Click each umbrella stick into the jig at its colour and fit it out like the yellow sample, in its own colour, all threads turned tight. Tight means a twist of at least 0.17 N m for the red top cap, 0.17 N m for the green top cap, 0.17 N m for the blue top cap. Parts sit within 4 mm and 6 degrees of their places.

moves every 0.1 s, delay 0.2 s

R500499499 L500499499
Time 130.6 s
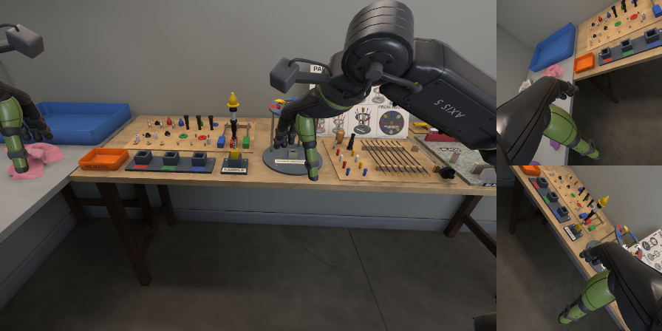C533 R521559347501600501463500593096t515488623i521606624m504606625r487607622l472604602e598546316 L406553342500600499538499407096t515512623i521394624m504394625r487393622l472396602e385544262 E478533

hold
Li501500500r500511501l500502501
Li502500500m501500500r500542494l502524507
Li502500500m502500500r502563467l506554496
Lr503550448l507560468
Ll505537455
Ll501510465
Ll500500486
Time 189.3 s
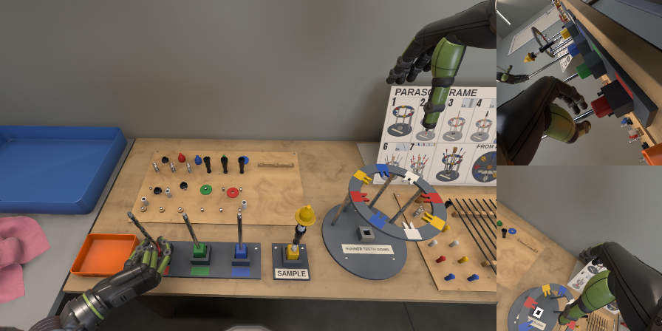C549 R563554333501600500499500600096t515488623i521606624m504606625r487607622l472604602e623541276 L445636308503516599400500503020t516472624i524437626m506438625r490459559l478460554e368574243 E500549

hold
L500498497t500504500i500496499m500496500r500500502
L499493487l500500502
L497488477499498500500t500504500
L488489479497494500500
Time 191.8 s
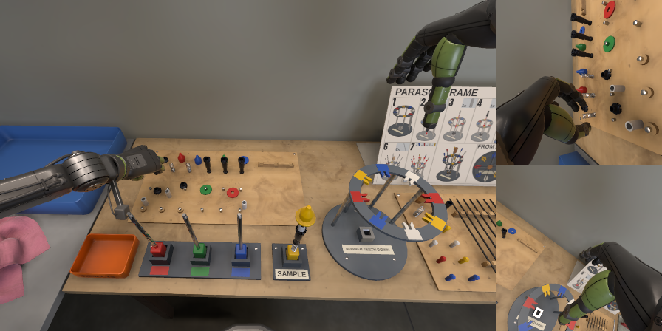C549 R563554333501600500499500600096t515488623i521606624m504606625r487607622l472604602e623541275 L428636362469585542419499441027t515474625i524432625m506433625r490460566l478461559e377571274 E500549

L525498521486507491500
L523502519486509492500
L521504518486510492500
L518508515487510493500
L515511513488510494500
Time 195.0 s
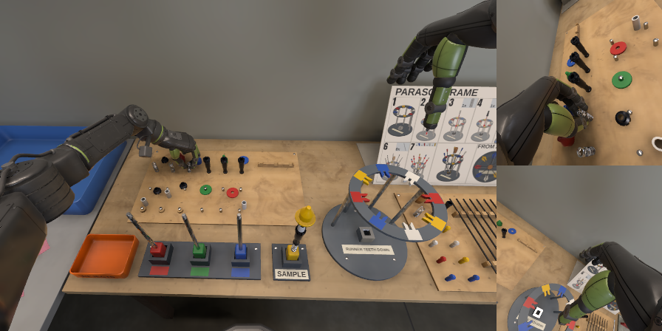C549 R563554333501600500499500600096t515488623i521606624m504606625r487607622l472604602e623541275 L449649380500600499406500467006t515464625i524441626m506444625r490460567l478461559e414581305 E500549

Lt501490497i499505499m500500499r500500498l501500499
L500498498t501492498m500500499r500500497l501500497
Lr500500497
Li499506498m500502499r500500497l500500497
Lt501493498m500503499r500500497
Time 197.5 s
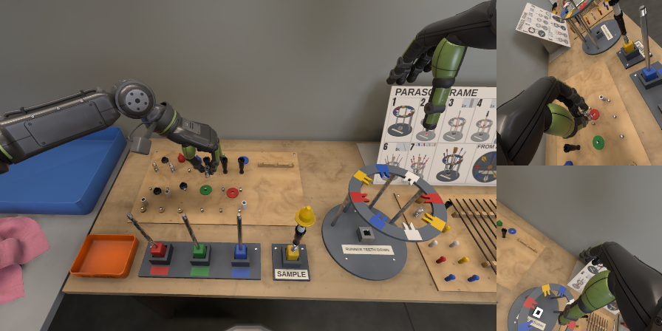C549 R563554333501600500499500600096t515488623i521606624m504606625r487607622l472604602e623541275 L474612345500600500401500485002t515462624i524441626m506448624r490457556l478458551e392561296 E500549

Re500501501 L522471464499506500500e504484504
L523472463499505499500e506483505
L524476462499505499500
L525480461500505500500
L522487465500504500500
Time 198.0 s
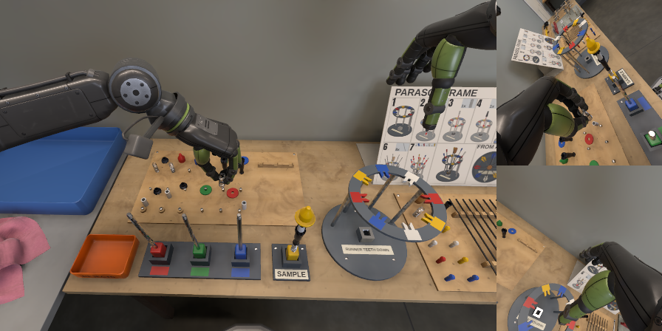C549 R563555333501600500499500600096t515488623i521606624m504606625r487607622l472604602e622541275 L486596326500600500400500495002t515462624i524441626m506448624r490457556l478458551e394553297 E500549

L517493472
L509497484t503490497i498510496m500501500
L502498494
L499499499
L499499499500501500500
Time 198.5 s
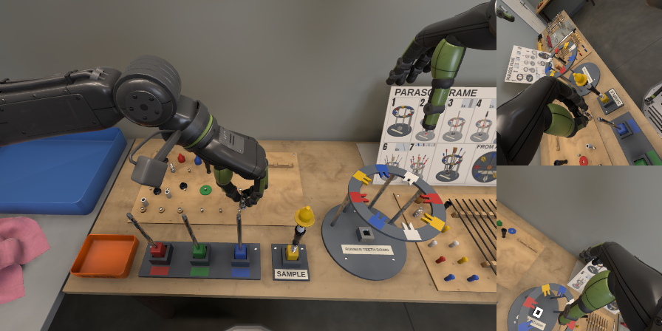C549 R563555333501600500499500600096t515488623i521606624m504606625r487607622l472604602e622541275 L496590310500600500400500501002t515462624i524441626m506448624r490457556l478458551e399549301 E500549

hold
hold
hold
L497499498
L496500496
L495500494
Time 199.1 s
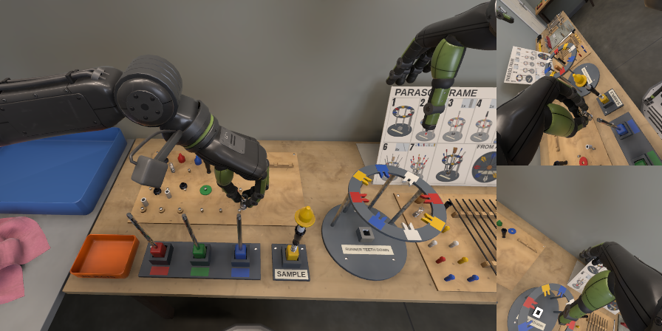C549 R563555333501600500499500600096t515488623i521606624m504606625r487607622l472604602e622541275 L497590310500600500400500501002t515462624i524442626m506448624r490457556l478458551e399549301 E500549

L495500494
L496500495
L497501496499500500500
L498503497
L499504498
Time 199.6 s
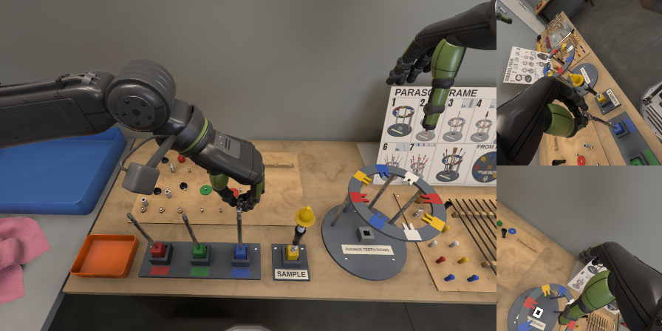C549 R563555333501600500499500600096t515488623i521606624m504606625r487607622l472604602e622541275 L495591308500600500400500501002t515462624i524442626m506448624r490457556l478458551e397549300 E500549

L499505499
L499505499
L499504499e498498499
L499502499e498498499
hold
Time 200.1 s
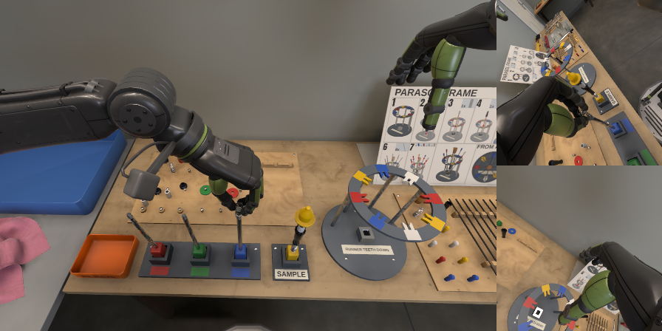C549 R563555333501600500499500600096t515488623i521606624m504606625r487607622l472604602e622541275 L494593308500600499400500501002t515462624i524442626m506448624r490457556l478458551e397551300 E500549

hold
hold
L499513501
L499527503498500500500
L499529503492500500500t504490496i498510496
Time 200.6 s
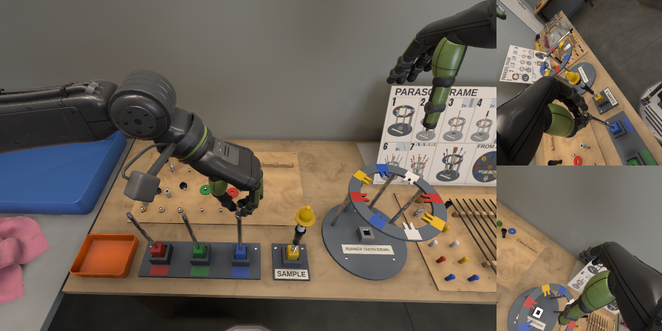C549 R563554333501600500499500600096t515488623i521606624m504606625r487607622l472604602e622541275 L494594308500600499400500501002t515462624i524442626m506448624r490457556l478458551e396550300 E500549

L499525502487500500500
L499525502484500500500t504493498i498508498m500498501
L499528502483500500500
L499533502484500500500e508522503
L499537501486500500500
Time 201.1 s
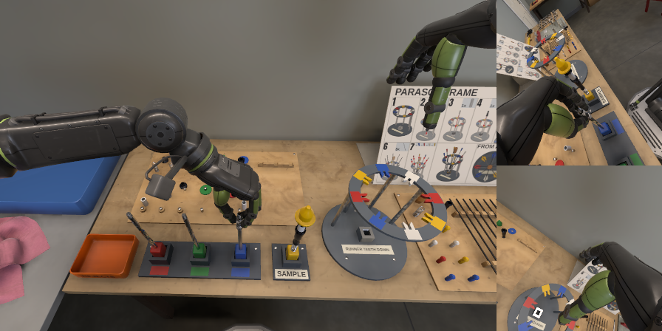C549 R563554333501600500499500600096t515488623i521606624m504606625r487607622l472604602e622541275 L494608309500598482400500501002t515463624i525442626m506448624r490457556l478458551e398560301 E500549

L500538500491500500500
L499537499t501490497i498510496m500499501
L499531498t501489497
L499523498t500491497i498508497
L499512498500499500500t501497499i499502499m500499500
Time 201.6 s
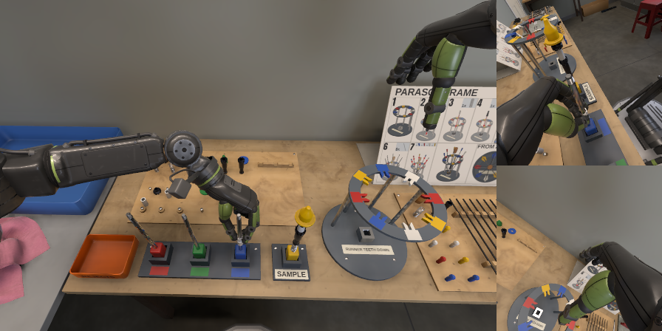C549 R563554333501600500499500600096t515488623i521606624m504606625r487607622l472604602e622541275 L494627309500592462400500501003t517463625i524441626m506448624r490457556l478458551e402573301 E500549

L500504498t501501500i500499500
Lt501504500i500497500m500496500
Lt500505500i500495500m500494501
L500497499500501500500t499506500i499496500m501489502r500500503l501502502
Lt499503500i499499500m501489502r500501504l500501503
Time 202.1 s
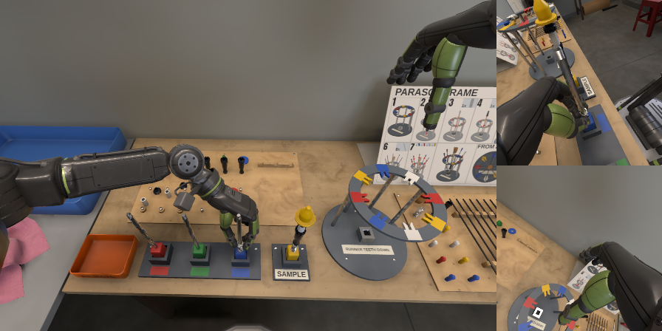C549 R563554333501600500499500600096t515488623i521606624m504606625r487607622l472604602e622541275 L494634309500592462400500501006t517465625i525439626m506448623r490457556l478458551e403577300 E500549

L499498500501500500500t499500500m501495501r500502507l500502506
Lm500499500r500501504
Lt499499500r500500503l500500503
L499499501t499505500i500495499m500495500r500500502l501500502
L500497512r500500502
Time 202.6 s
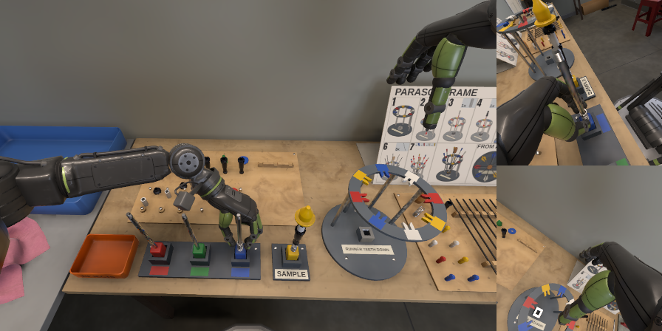C549 R563554333501600500499500600096t515488623i521606624m504606625r487607622l472604602e622541275 L494634309499593462400500501017t516469625i523437626m507437625r490459562l478461557e403576301 E500549

L499496524i500496500r500500502e510497507
L492497534501498500500l500500501e506495505
L483499539503496500500r500501501
L474501539505495500500r500501501
L469502538506494500500
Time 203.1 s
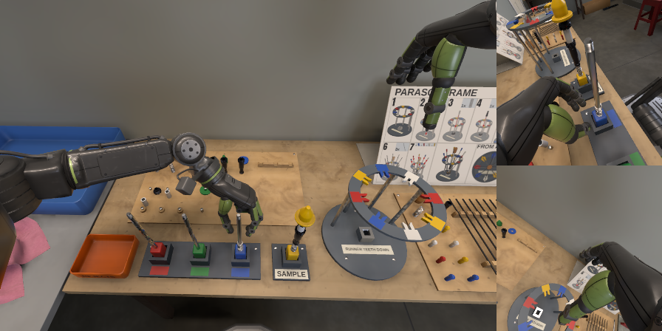C549 R563554333501600500499500600096t515488623i521606624m504606625r487607622l472604602e622541275 L493633319500593463400500500027t515474625i523432626m507432625r490459565l479461559e405575302 E500549

L466503536506492501500
L465504534507490501500
L464505534508489501500e487496492
L464505534509488502500e487495492
L465504533509487502500e489497493
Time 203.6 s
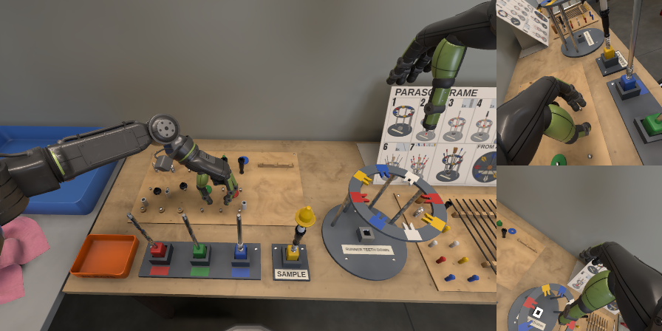C549 R563554333501600500499500600096t515488623i521606624m504606625r487607622l472604602e622541275 L477635339503596472401500487027t515474625i523432626m507432625r490460566l478461559e401575299 E500549

L465505533509488502500e492499494
L465504534508489502500
L465504533506491502500
L466504533505492502500
L466504533505493503500
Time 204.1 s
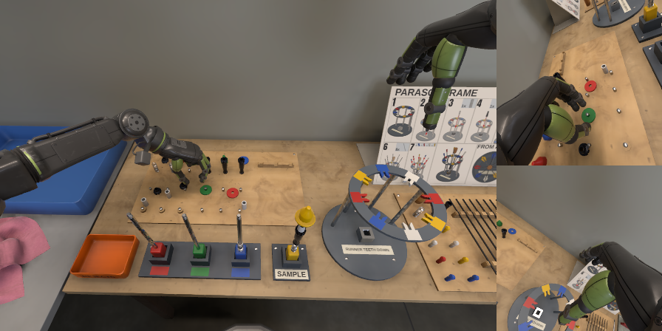C549 R563554333501600500499500600096t515488623i521606624m504606625r487607622l472604602e623541275 L458638359504599489406500465027t515474625i523432626m507432625r490460566l478461559e396574296 E500549

L466504532505494503500
L468504530505495502500
L476505522504496502500
L486506513502497501500
L493504505501498501500
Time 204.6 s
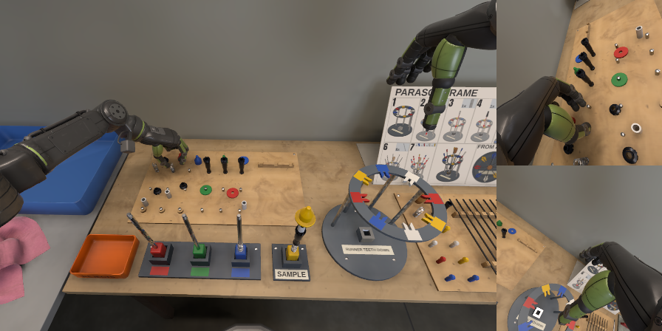C549 R563554333501600500499500600096t515488623i521606624m504606625r487607622l472604602e623541275 L439641377501600498411500454027t515474625i523432626m507432625r490460566l479461559e400576299 E500549

hold
hold
L500498499
L500499499t500496500i500505500m500504500
L500505499t501495499i500503499m500502499r500500499
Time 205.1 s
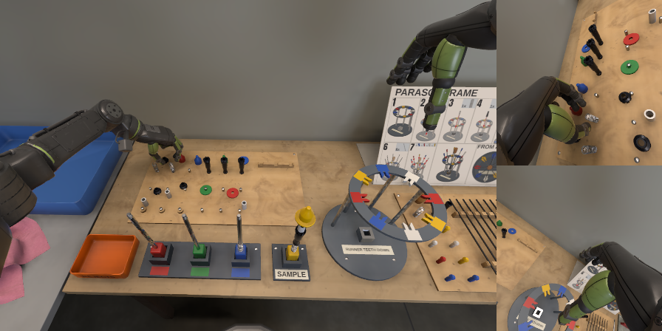C549 R563554332501600500499500600096t515488623i521606624m504606625r487607622l472604602e623541275 L435643381500600499413500451027t515474625i523432626m507432625r490460566l479461559e403577300 E500549

L500511499t500497500i500504500m500504500r500499500
L500513499t500496499i500502499m500501499r500499500
L501511499501500500500t500497500i500504500m500503500r500500501
L501508498t500496500i500505500m500504500
hold
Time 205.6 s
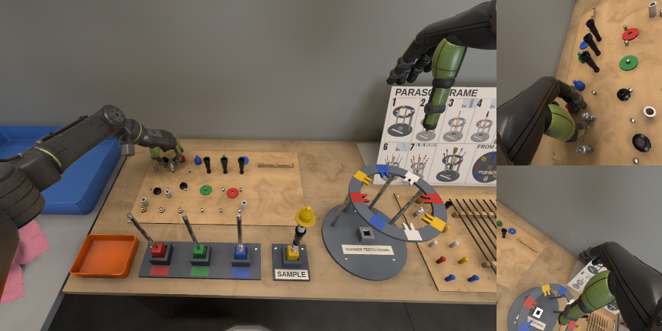C549 R563554333501600500499500600096t515488623i521606624m504606625r487607622l472604602e623541275 L435648381500600499413500451017t515469624i523437625m507436625r490459566l479461559e405579300 E500549

Lt500497500i500505500m500504500
L499499499500499500500t500496500i500505500m500504500
L499499499500500500500t500501500i500501500m500504500
Lm500504501
Lm500504501
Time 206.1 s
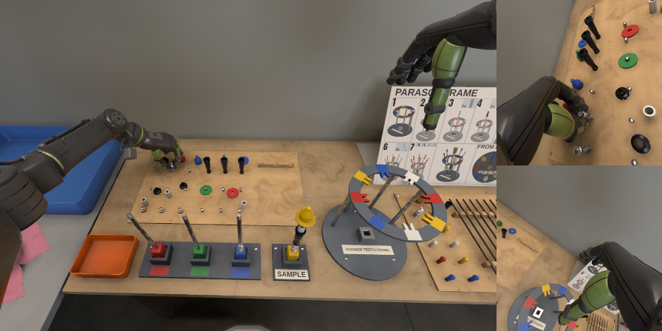C549 R563554333501600500499500600096t515488623i521606624m504606625r487607622l472604602e623541275 L435649381500600500413500450008t515466625i524442626m507442625r490460566l479461559e405580300 E500549

Lm500505500
Lt500497499i500502499m500501499r500500499
Lt500492498i499504499m499502498r500500498l500500499
L500497499t500494499m500500499r500500497l501500497
L500488499t501494499m500502499r500500497e496491501
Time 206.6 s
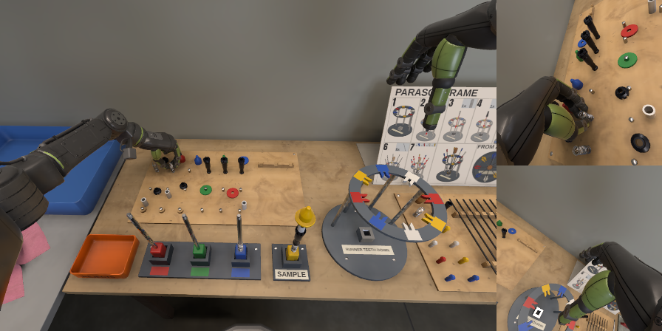C549 R563554333501600500499500600096t515488623i521606624m504606625r487607622l472604602e623541275 L435649381500600500413500451007t515467624i524443625m507446625r490460566l479461559e405580300 E500549

L501477497500501500500t501494499i499505499r500500497l501500497
L505472489500503500500t501493498i499505498r500500497
L511472479500505500500t501492498i499506498m500504499r500500497l500500498
L515469470499507500500r500500497l500500498
L517465465499507499500t501491497i499506498l500499498
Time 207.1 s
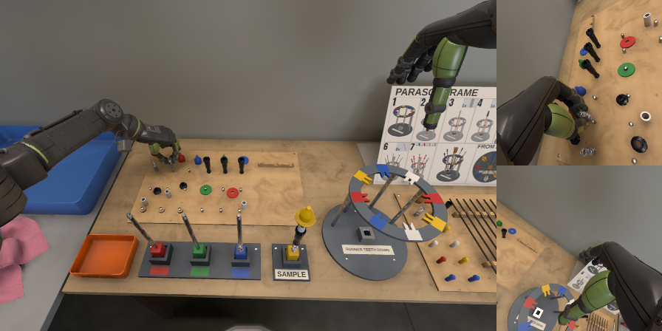C549 R563554332501600500499500600096t515488623i521606624m504606625r487607622l472604602e623541275 L437640378500600500411500454005t515465624i523443626m506447625r490460561l479461555e401575299 E500549

L519465463499507499500t501490497i499507498m499504498r500499497l500499498
L520465462499508499500t501489497l500499498e481482485
L521467461499509500500e485482488
L521469461499509500500t502489497i498509497r499499499l500499499e488487489
L521468460500510500500e489488489
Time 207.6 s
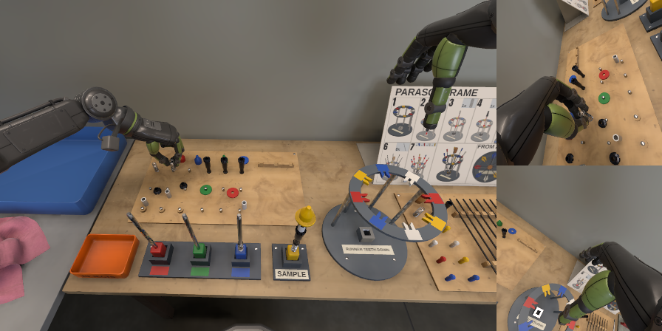C549 R563554333501600500499500600096t515488623i521606624m504606625r487607622l472604602e623541275 L447623359500600499406500466002t515464624i524443626m506449624r490459557l479459552e388567290 E500549

L519467460500511500500e491487491
L518467461500511500500m500501500r500499499e494487494
L518466461500511500500
L518467461500510500500
L519469460500509500500i498510496r500499499
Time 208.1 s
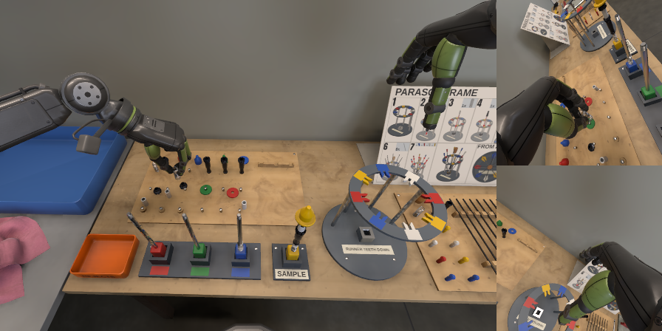C549 R563554333501600500499500600096t515488623i521606624m504606625r487607622l472604602e623541275 L458606339500600500401500485002t515463624i524443626m506449624r490458556l478458551e382559285 E500549

L520472459500507499500
L520476458499507499500
L518483461499505500500e500491500
L515490468500503500500e502490501
L509496481500502500500e501495501
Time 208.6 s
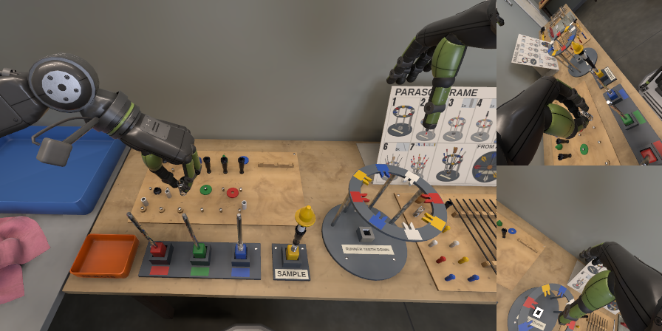C549 R563554333501600500499500600096t515488623i521606624m504606625r487607622l472604602e623541275 L468591317500600500400500499002t514463624i525443626m506449625r490457556l478458551e380554283 E500549

hold
hold
hold
hold
L498500497
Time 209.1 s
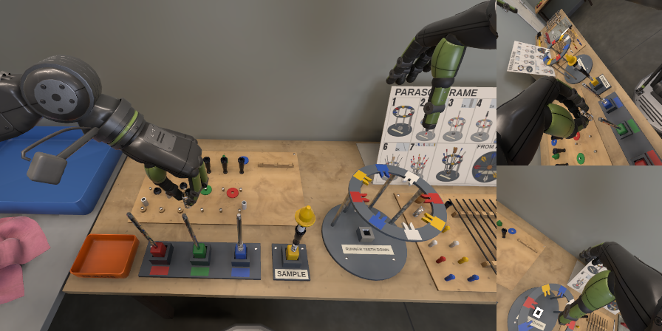C549 R563554333501600500499500600096t515488623i521606624m504606625r487607622l472604602e622541275 L472590311500600500400500502002t514463624i525443626m506449625r490457556l478458551e380552283 E500549

L497500495i497511496m500501500
L497500494
L497500494499500500500
L496500494
L496500494
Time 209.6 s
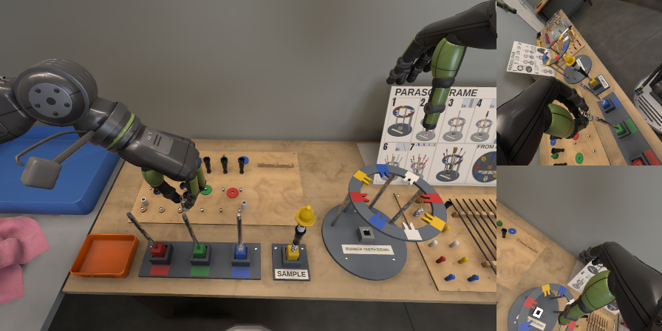C549 R563554333501600500499500600096t515488623i521606624m504606625r487607622l472604602e623541275 L471590309500600500400500502002t514463624i524443626m506449625r490457556l478458551e380552282 E500549

L498502496
L499504498
L500505499
L500505499
L500505499
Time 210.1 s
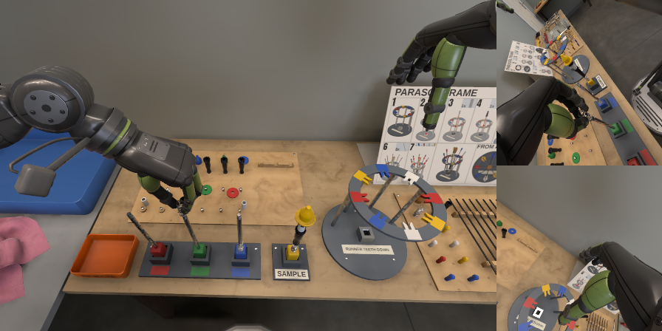C549 R563554333501600500499500600096t515488623i521606624m504606625r487607622l472604602e623541275 L469592308500600499400500502002t514463624i524443626m506449625r490457556l478458551e378553280 E500549

L500503499
Lt503489497
hold
hold
L500514502499500499500
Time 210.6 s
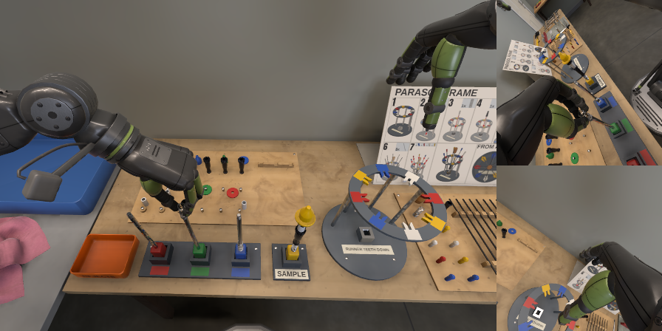C549 R563554333501600500499500600096t515488623i521606624m504606625r487607622l472604602e623541275 L470594308500600499400500502002t514464624i524443626m506449625r490457556l478458551e378554280 E500549

L500527505498500499500
L499529505493500500500
L500525504488500501500
L500525503484500501500
L500528502482500500500
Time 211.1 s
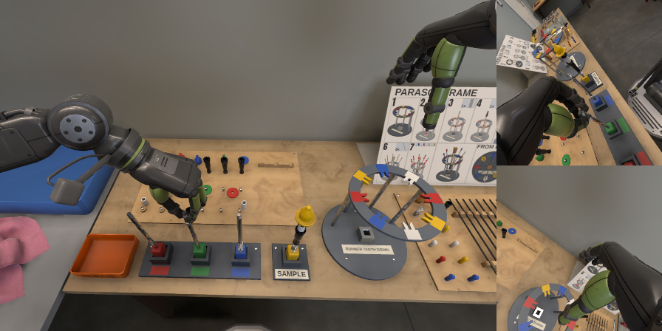C549 R563554333501600500499500600096t515488623i521606624m504606625r487607622l472604602e623541276 L469604309500600491400500502002t515464624i524443626m506449625r490457556l478458551e379558281 E500549

L500533501483500500500e511514512
L500537501486500501500i498510496m501499500
L500538500492500501500
L499537499497500500500
L499531498
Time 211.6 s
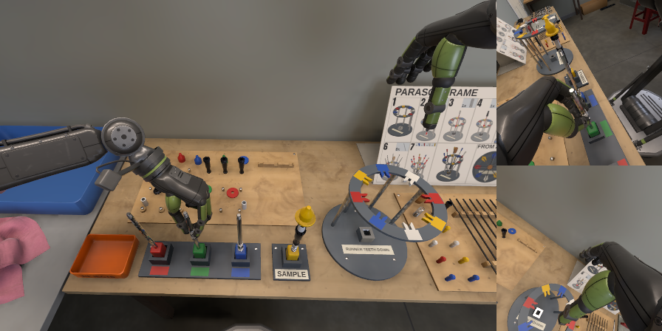C549 R563554333501600500499500600096t515488623i521606624m504606625r487607622l472604602e623541275 L470621310499593463400500502002t517464625i525443626m506450624r490457556l478458551e385566288 E500549

L500523498500500500500t500491497i497509497
L500512498500499500500t500497499i499503499m500499500
Lt500501500i500499500
L500499499t500503500i500497500m500496501
Lt500505500i500495500m500494501
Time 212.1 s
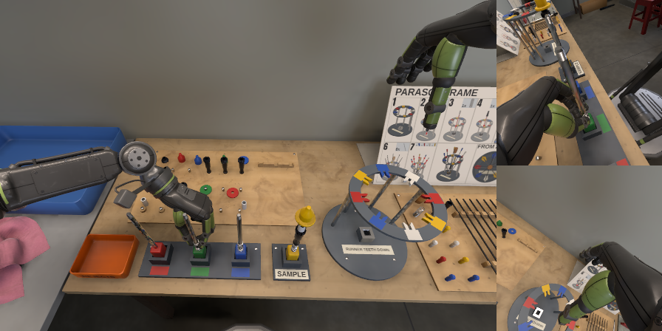C549 R563554333501600500499500600096t515488623i521606624m504606625r487607622l472604602e623541275 L469634309500592461400500501003t517465625i525442626m506451623r490457556l478458551e387573288 E500549

L500499499500501500500t499506500i499495499m500486502r500502504l500501502
Lt499502500i499498500m500486502r500501504l501502505
Li499500499m500493501r500502507l500501504
Lt499499500i500501500
L500498502t499504500i500495500m500496500r500500504l500500502
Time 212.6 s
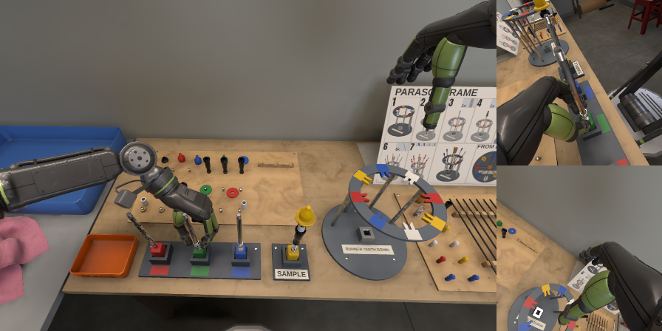C549 R563554333501600500499500600096t515488623i521606624m504606625r487607622l472604602e622541275 L469634309499592461400500502019t516470625i524436626m506436625r490459559l478460555e387573288 E500549

L500497513i500495500r500500502
L498496526501499500500r500500502l500500502
L491498535503495500500r500500502l500500502e505497506
L481501540505490500500e499496500
L473504540507487500500r500500501e494497495
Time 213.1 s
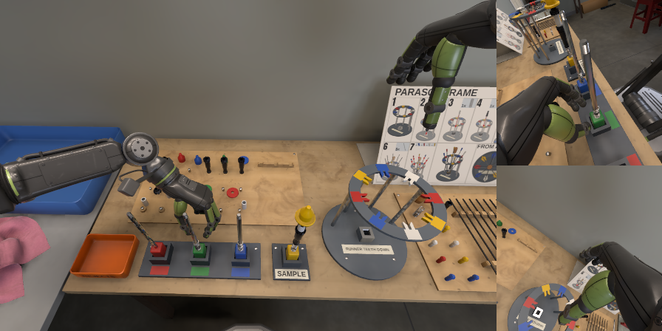C549 R563554333501600500499500600096t515488623i521606624m504606625r487607622l472604602e622541275 L469633317500593462400500500026t515474625i524432625m506432625r490460565l478460558e389573291 E500549

L467506539508485501500l501501501e492499492
L466505538508484502500e492498492
L466504537508484502500e493497493
L467502537508484502500
L468501538508484503500
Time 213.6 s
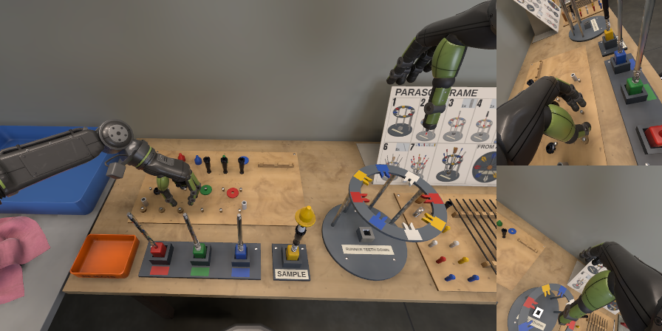C549 R563554333501600500499500600096t515488623i521606624m504606625r487607622l472604602e623541275 L453636339506597475403500474026t515474625i524432625m506432625r490460566l479461560e387572288 E500549

L469501539508485504500
L470502540508487504500
L470503541507489503500
L471505540506491503500
L471506539505491504500e518502518
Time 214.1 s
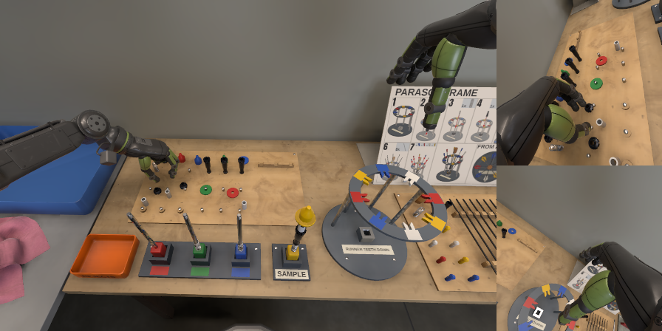C549 R563554333501600500499500600096t515488623i521606624m504606625r487607622l472604602e623541275 L436638361505599490414500449026t515474625i524432625m506432625r490460566l479461560e386572288 E500549

L472507536505492504500
L479507527504494503500
L488508515502496502500
L495505506502498501500
hold
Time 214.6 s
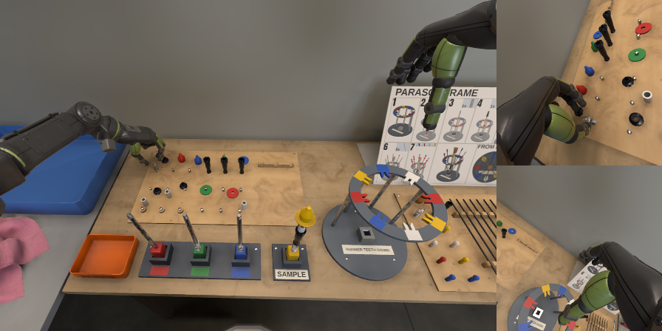C549 R563554333501600500499500600096t515488623i521606624m504606625r487607622l472604602e623541275 L422642380501600498422499438026t515474625i524432625m506432625r490460566l479461560e395574295 E500549

hold
hold
hold
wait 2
L501499499
hold
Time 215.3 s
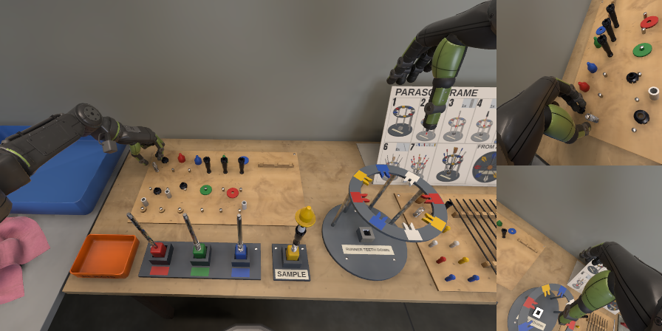C549 R563554333501600500499500600096t515488623i521606624m504606625r487607622l472604602e623541275 L421643381500600500422500437026t515474625i524432625m506432625r490460566l479461560e397575296 E500549

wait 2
L500504499t500496499i500501500m500501500
L500510498t501492498i500503499m500503499r500500498l500500499
L500513498t500498500i500501500m500501500r500500499l501500500
L500512499t500496499i500502499m500502499r500500499l500500499
L501507499t500499501i500503501m500504501r500500501l500500501
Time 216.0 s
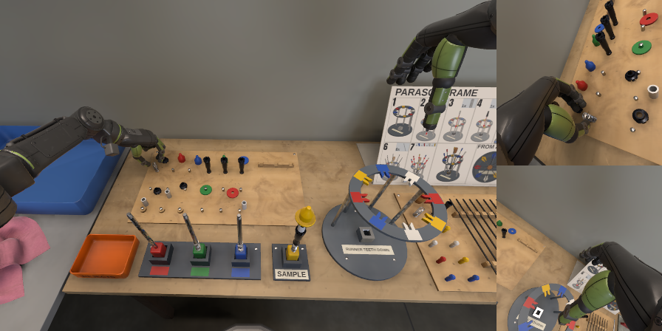C549 R563554333501600500499500600096t515488623i521606624m504606625r487607622l472604602e623541275 L421646381500600499422500437020t515469624i524434625m506434625r490460565l479461559e398576296 E500549

L500503499t500498501
L500499499500499500500t500498501i500503501m500504501
L500499499500498500500t500496500i500506500m500505500
L500498499t500494500i500507500m500506500
L500499498500501500500i500507500m500506500
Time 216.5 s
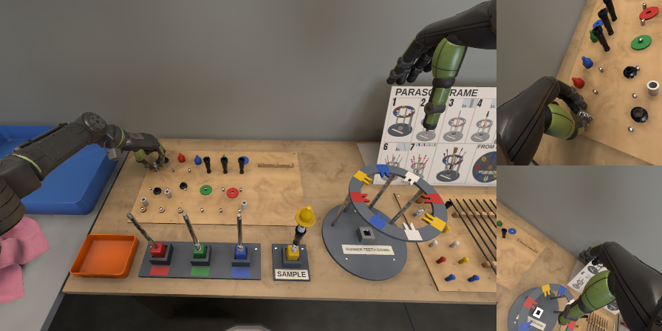C549 R563554333501600500499500600096t515488623i521606624m504606625r487607622l472604602e623541275 L421649381500600499423500436013t515467625i524438626m506438626r490460566l479461560e399579297 E500549

Lt500500499i500502500m500506500
Li500501499m500506499
Lt501493498i499505498m500501499
Lt501488497i499507498m500501498r500500498l500500498
L500496499t501487497r500500497l501500497
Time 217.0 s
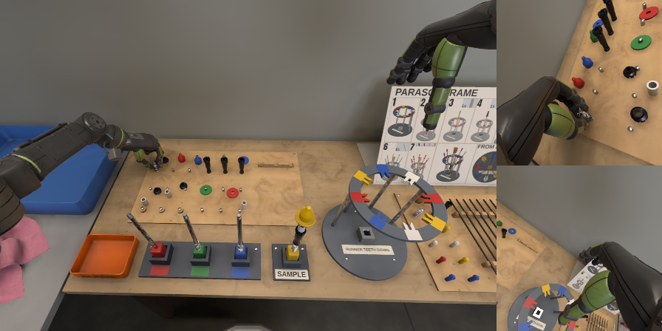C549 R563554333501600500499500600096t515488623i521606624m504606625r487607622l472604602e623541275 L421649381500600499423500437006t515466624i524442626m506447626r490460566l479461560e399579297 E500549

L500487499t501489497i498507498m500503498r500500497
L501478497500501501500r500500497l501499497
L503474490500503501500i498508497r500500497
L507473481500505500500e479483487
L510471471500505499500r500500497l500500498e474482482
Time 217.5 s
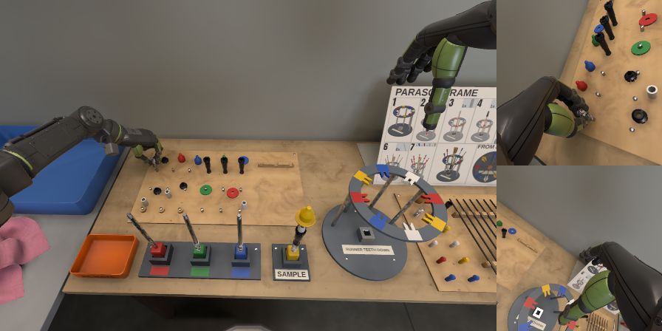C549 R563554333501600500499500600096t515488623i521606624m504606625r487607622l472604602e623541275 L422643380500600499422499437004t514463624i524442626m506445625r490460562l479460556e397576296 E500549

L512466466500505499500t503490497l500500498e473480478
L513464463500505500500t503489496i498508497m500504498r500499497l500500498
L513466462500504500500t503488496i498509497m500505498l500499498
L514466461500503500500t503487496r499499498
L514467461500503500500m499505498r499499498
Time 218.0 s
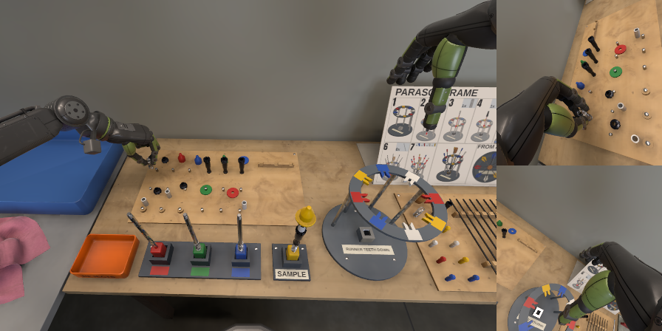C549 R563554333501600500499500600096t515488623i521606624m504606625r487607622l472604602e623541275 L428627364500600500417500445003t514463624i525443626m507445625r490459558l479460553e383566285 E500549

L514467460500504500500l500499499
L514468461500507500500
L513467461499510500500i497511496m500502499r500498499
L513466461499512500500
L513467461499514500500e493489487
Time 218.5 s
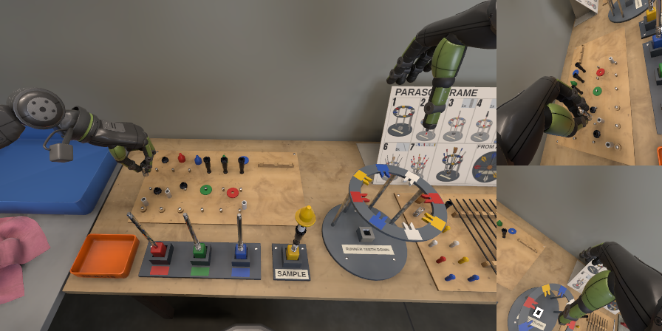C549 R563554333501600500499500600096t515488623i521606624m504606625r487607622l472604602e623541275 L435610343499600501412500453001t514461624i525443626m506448624r490458556l478458551e374559272 E500549

L513468460499514499500e495490488
L514471459499514499500e496493488
L514475458499513500500e496494489
L513482462499510500500
L511489468499507499500
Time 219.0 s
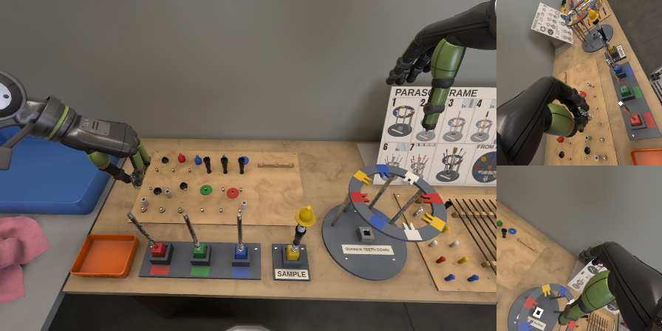C549 R563554333501600500499500600096t515488623i521606624m504606625r487607622l472604602e623541275 L443594322500600501403500475001t514461624i526443626m506448624r490457556l478458551e370554264 E500549

L506495481
L502498493499501500500
Lt504488497i496512496m500501500
hold
hold
